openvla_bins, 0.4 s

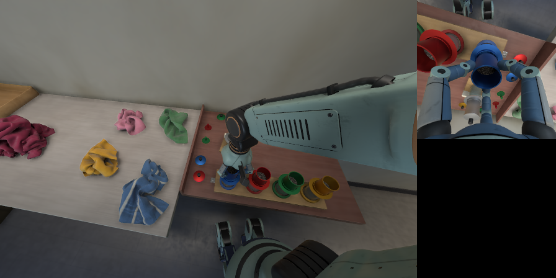R 87 111 514, 0 60 80, -91 -33 25, 46, tips 0 -31 146, 27 15 146, -28 16 146. Base. Camera 1426, 0 -60 -80

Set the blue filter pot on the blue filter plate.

128 134 137 128 128 128 57 128 128 128 128 128 128 128 128 128 128 128 128
